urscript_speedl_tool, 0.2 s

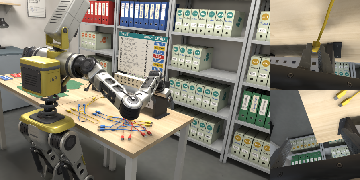R 192 463 1237, 32 86 38, -76 0 64, 110. L -184 568 1632, 53 82 22, -39 0 92, 15. Base. Camera 647, 2 30 95, 100 -7 0

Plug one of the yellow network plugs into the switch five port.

speedl(in_tool([0.000, 0.000, 0.000, 0.00, 0.00, 0.00]), a=5) # right
rq_move(0) # right
speedl(in_tool([-0.110, -0.190, 0.012, -0.31, 0.00, -0.45]), a=5) # left
rq_move(255) # left
set_base([0.000, 0.000, 0.00])
